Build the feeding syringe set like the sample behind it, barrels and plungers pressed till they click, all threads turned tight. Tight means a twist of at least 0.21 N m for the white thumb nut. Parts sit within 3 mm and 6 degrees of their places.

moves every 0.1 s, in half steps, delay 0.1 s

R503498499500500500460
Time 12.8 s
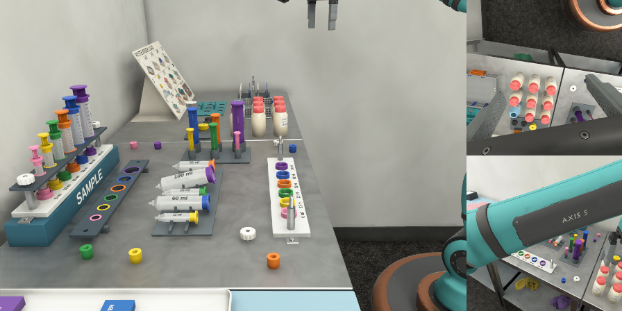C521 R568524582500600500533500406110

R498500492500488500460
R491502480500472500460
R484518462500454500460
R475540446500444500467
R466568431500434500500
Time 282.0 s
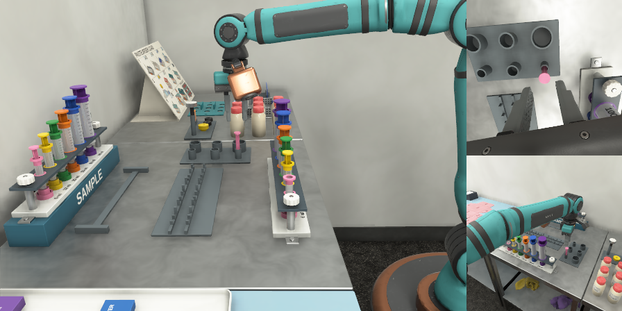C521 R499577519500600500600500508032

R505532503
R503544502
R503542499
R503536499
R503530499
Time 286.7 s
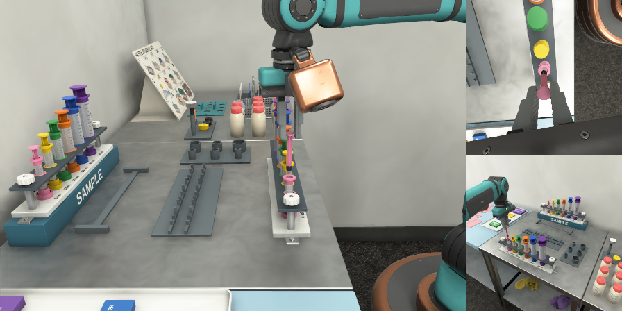C521 R523562433500600500600500507017

R503524499
R503532499
R503532499
R503538502
R503550502
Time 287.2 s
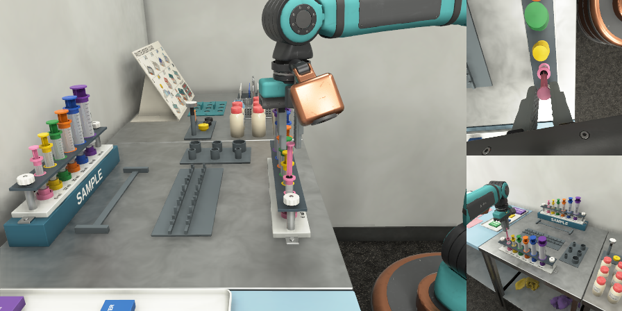C521 R524567433500600500600500508017

R501554503
R502550501
R502542501
R502536501
R502522501
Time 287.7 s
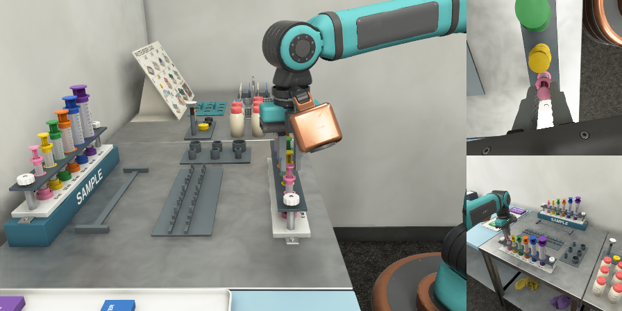C521 R524579433500600500600500508017

R502518501
R500508500
R502500501
R502498501
hold
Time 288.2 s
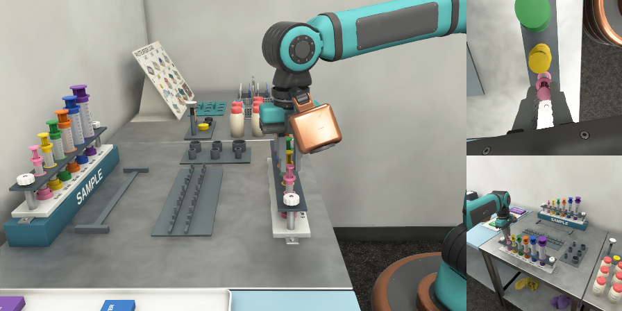C521 R524579433500600500600500508017

hold
R503496499502500501511
hold
hold
R502498501
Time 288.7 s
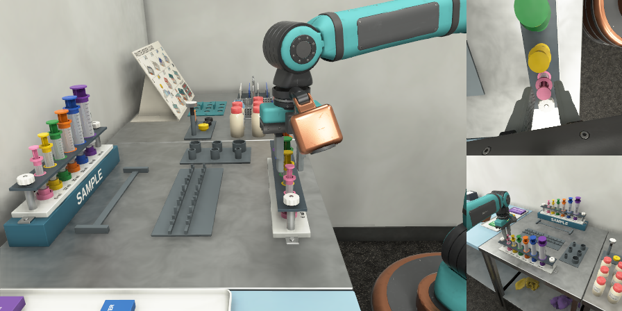C521 R524579433500600501600500508028

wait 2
R502476501500500500540
R504450500500500500540
R516420501500500500536
R532402499
R552386497
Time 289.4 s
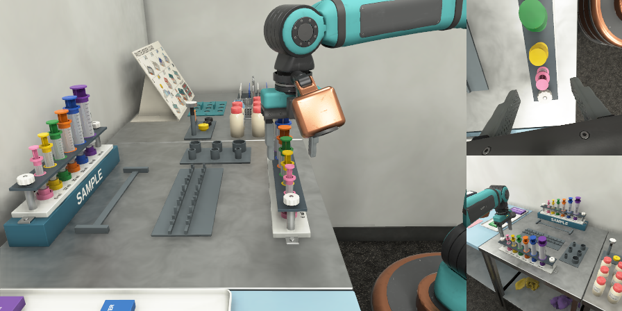C521 R525569433500600501600500508070

R566378497
R573382497
R573390497
R562418496
R546444498
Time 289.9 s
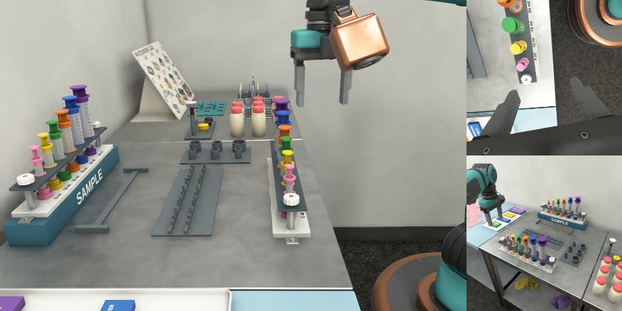C521 R539544432499600501600500508070

R527474498
R512488500
hold
hold
hold
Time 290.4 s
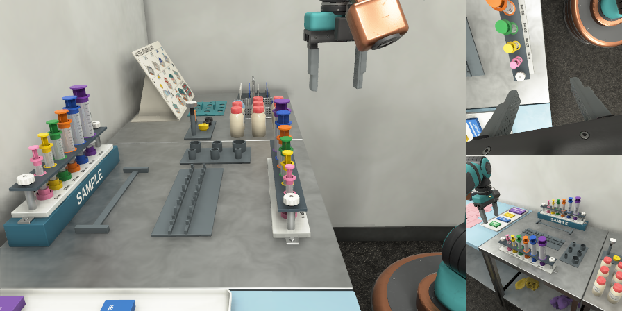C521 R544539432500600501600500508070

hold
hold
hold
hold
hold
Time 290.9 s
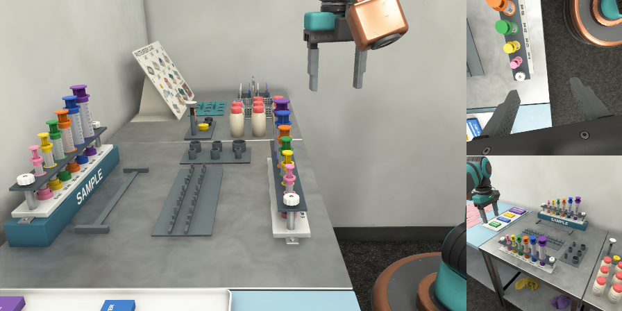C521 R544539432500600501600500508070

done
